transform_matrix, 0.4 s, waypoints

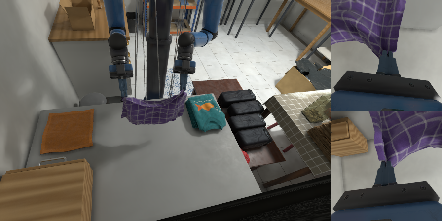R 462 -106 358, 80 23 -56, -28 96 0, 2. L 388 147 357, 83 4 -56, -4 100 0, 2. Base. Camera 921 42 900, -59 5 -81, -6 99 10
right matrix: -0.538 -0.279 0.795 0.462 -0.157 0.960 0.231 -0.106 -0.828 -0.001 -0.561 0.358; gripper: 0.002
left matrix: -0.555 -0.042 0.831 0.388 -0.023 0.999 0.036 0.147 -0.832 0.000 -0.555 0.357; gripper: 0.002
base: 0.000 0.000 0.000

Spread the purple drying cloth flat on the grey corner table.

right matrix: -0.538 -0.279 0.795 0.462 -0.157 0.960 0.231 -0.106 -0.828 0.000 -0.561 0.358; gripper: 0.004
left matrix: -0.555 -0.043 0.831 0.388 -0.024 0.999 0.036 0.147 -0.832 0.000 -0.555 0.357; gripper: 0.003
